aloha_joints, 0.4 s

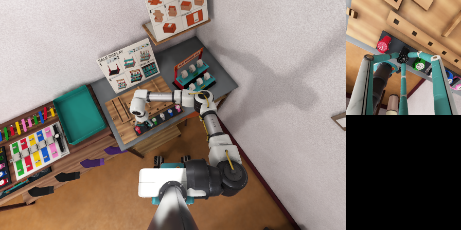R joints 72 -1 -96 81 -108 82 -35, 390 186 71, 0 0 -100, 49 -87 0, 30, tips 0 -20 199, 18 11 199, -18 11 199. Torso joints 455. Base. Camera 36 -3 1154, 36 -1 -93, -2 -100 0
[1.254, -0.009, -1.667, 1.419, -1.880, 1.433, -0.615, 0.17, 0.000, -0.020, 0.199, 0.018, 0.011, 0.199, -0.018, 0.011, 0.199, 0.455, 0.000, 0.000, 0.000]

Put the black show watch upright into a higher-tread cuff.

[1.311, 0.050, -1.610, 1.516, -1.867, 1.475, -0.416, 0.09, 0.000, -0.010, 0.196, 0.006, 0.002, 0.195, -0.007, 0.004, 0.194, 0.455, 0.000, 0.000, 0.000]
